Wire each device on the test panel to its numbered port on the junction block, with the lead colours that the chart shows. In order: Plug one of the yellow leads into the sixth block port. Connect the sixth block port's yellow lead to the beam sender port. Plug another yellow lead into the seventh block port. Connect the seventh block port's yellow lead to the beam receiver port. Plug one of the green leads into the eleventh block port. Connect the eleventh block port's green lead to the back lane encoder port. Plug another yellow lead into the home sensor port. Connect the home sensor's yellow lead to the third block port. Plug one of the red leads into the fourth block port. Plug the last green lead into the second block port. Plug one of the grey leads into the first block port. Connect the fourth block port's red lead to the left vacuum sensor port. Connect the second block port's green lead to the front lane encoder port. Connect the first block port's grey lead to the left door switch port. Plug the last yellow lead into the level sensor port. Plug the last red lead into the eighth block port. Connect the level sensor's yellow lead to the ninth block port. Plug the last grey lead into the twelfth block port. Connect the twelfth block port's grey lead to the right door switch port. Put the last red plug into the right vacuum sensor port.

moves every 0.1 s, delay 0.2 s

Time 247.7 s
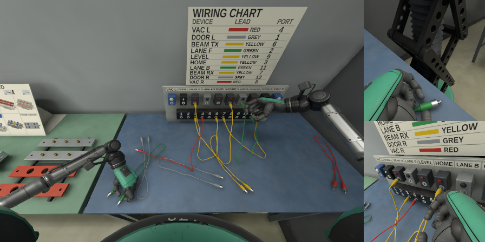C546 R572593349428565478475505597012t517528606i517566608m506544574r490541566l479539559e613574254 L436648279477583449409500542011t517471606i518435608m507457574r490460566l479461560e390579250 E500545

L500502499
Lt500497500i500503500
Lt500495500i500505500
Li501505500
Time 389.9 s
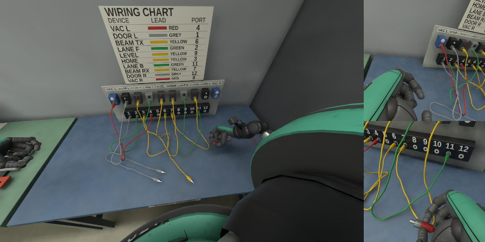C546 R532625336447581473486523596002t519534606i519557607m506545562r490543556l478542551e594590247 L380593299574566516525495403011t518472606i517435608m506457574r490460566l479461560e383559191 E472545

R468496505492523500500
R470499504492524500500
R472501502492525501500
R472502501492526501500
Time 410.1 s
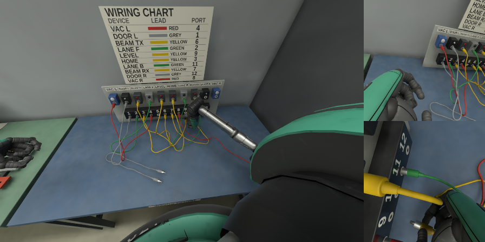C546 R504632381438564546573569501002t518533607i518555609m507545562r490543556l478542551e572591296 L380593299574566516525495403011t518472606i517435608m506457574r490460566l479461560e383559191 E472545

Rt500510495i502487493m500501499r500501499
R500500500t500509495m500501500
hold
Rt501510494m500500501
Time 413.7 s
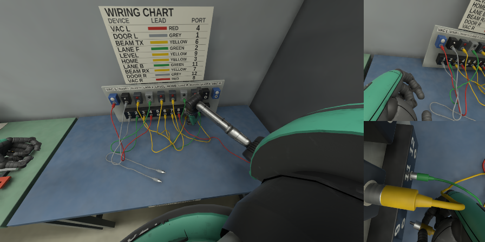C546 R504632387440565547573568499002t518533607i518555610m507546563r490544556l478542550e568590300 L380593299574566516525495403011t518472606i517435608m506457574r490460566l479461560e383559191 E472545

R500501506504495500500
R500500506
R499499505
R499499504
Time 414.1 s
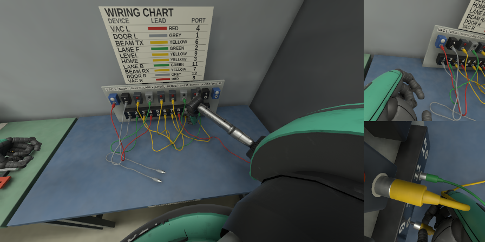C546 R504632389437562547573567509002t518533607i518555610m507546563r490544556l478542550e569590300 L380593299574566516525495403011t518472606i517435608m506457574r490460566l479461560e383559191 E472545

R500500504t501512493i503486491
R500500503t501514492i503484490
Rt502516491i504483488
Rt502518490i504481487
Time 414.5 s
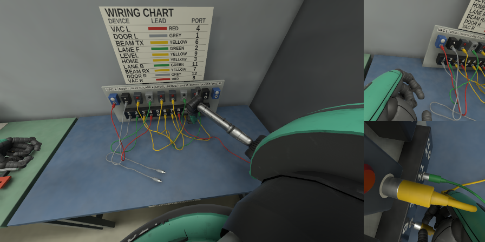C546 R504632390437562547573567509002t517533607i519555610m507546563r490544556l478542550e569590300 L380593299574566516525495403011t518472606i517435608m506457574r490460566l479461560e383559192 E472545

Rt502519488i504480485
Rt503520487i505479484
R501498504
R502496507
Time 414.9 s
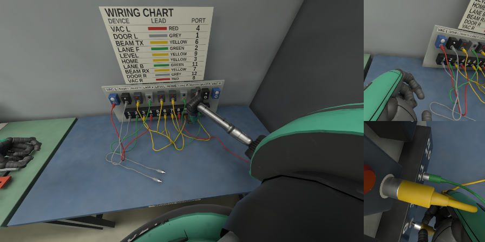C546 R504632390437562547573567509002t517533607i518555610m507546563r490544556l478542550e569590300 L380593299574566516525495403011t518472606i517435608m506457574r490460566l479461560e383559192 E472545

R502495509
R502495511
R500496512
R500496513
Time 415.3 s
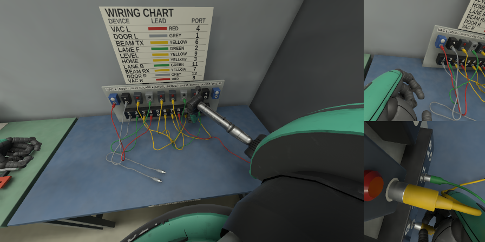C546 R504631392437563546573567509002t516534607i518555610m507546563r490544556l478542550e568589302 L380593299574566516525495403011t518472606i517435608m506457574r490460566l479461560e383559192 E472545

R500497510
R500497509
R501498504501500500500
R501499501
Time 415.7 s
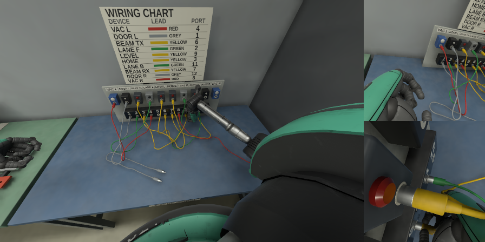C546 R504631393437563546573567509002t515534607i518556610m507546563r490544556l478542550e567589303 L380593299574566516525495403011t518472606i517435608m506457574r490460566l479461560e382559192 E472545

R501499501
R501499501
hold
hold
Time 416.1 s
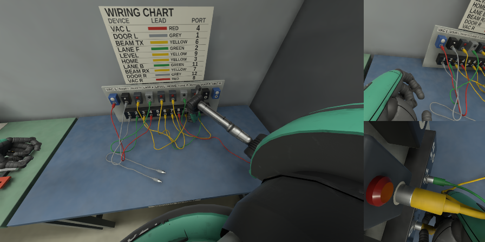C546 R504631392437562546573567509002t516534607i518556610m507546563r490544556l478542550e568589301 L380593299574566516525495403011t518472606i517435608m506457574r490460566l479461560e383559191 E472545

Rt504519489i505479485
Rt503513492i503487490m500499503r500498502l500499501
Rt502503497i501501496m500498507r500496505l501498505
Rt501495500i499509497m500497509r500499506l501497506
Rt501493501i499510498m500499508r500499505l501499507
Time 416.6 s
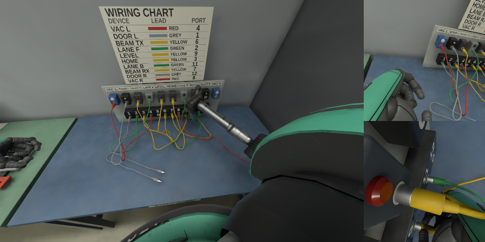C546 R504631392437562546573567509002t516534607i519557609m507544566r490541558l478540552e568589301 L380593299574566516525495403011t518472606i517435608m506457574r490460566l479461560e383559191 E472545

Rt501493502i499509500
Rt500498499i499503500r500500502
R500500499t500501499r500500502
Ri500499500r500500502
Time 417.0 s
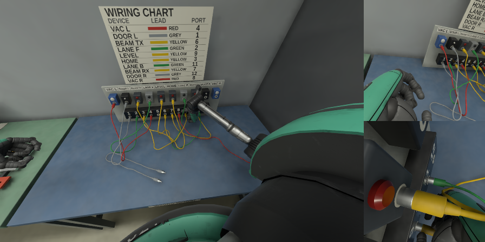C546 R505631392437562547573567509013t517527607i517567607m507543574r490540563l479539559e568589301 L380593299574566516525495403011t518472606i517435608m506457574r490460566l479461560e383559191 E472545

Rr500500502
hold
Rr500500501
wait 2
R498502498501501501500
R496504497501502502500t500502500i500498501
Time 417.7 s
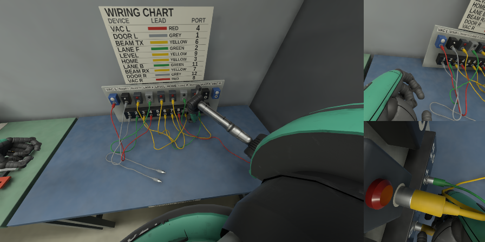C546 R505631392437562547573567509011t517529607i517566607m507543574r490540566l479539559e568589301 L380593299574566516525495403011t518472606i517435608m506457574r490460566l479461560e383559191 E472545

R496504497t500505500i500495501
Ri501495500
Rt500501500i501494500
Rt500497499i501494499
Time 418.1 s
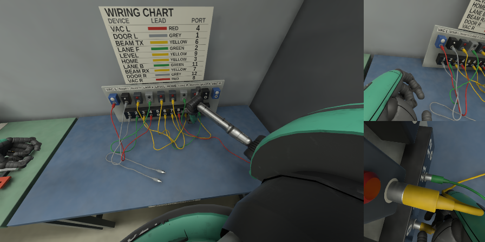C546 R503632391437561548572569508007t517531607i518563608m507543574r490540566l479539559e568590300 L380593299574566516525495403011t518472606i517435608m506457574r490460566l479461560e383559191 E472545

Ri500495500
Ri501495500
R500500500501500500500t500503499i500497498
Rt501511496i502491494m500500498r500500498l500500498
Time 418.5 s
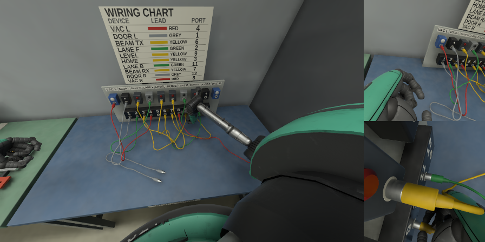C546 R503632391437561548572568508006t517529606i518557608m507543574r490540566l479539559e568590300 L380593299574566516525495403011t518472606i517435608m506457574r490460566l479461560e383559191 E472545

Rt502518493i503486490m500500497r500500497
Rt501513494i502488493m500500497r500500497l501500497
Rt501513494m500500497r500500497
Rt501511495i502488494m500500497r500500497l501501498
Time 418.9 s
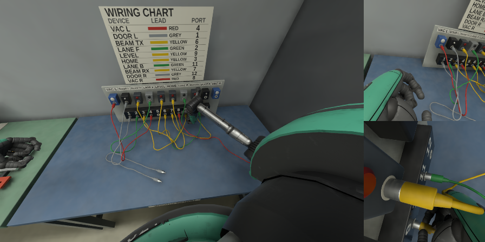C546 R504632391437560549572568509002t518533606i519556607m507543571r490540564l479539558e568590300 L380593299574566516525495403011t518472606i517435608m506457574r490460566l479461560e383559191 E472545

Rt501512494i501487492m500500497r500500497l500500498
Rt501511495i502487493m500500497r500500497l500500498
Rt501509496i502489494m500500497l500500498
Rm500500497r500501497l500501498
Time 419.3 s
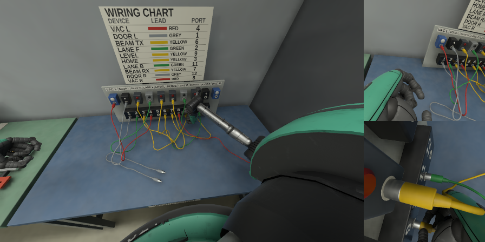C546 R503632391437560549572568509001t517534606i518556608m507543568r490540560l479540555e568590300 L380593299574566516525495403011t518472606i517435608m506457574r490460566l479461560e383559191 E472545

Rt502511494i503487492m500500497l500501498
Rt501508496i502489494m500501498l500501498
Rt502511494i503487492r499501499
R500499500t501513493i503485491m500501499l500501499
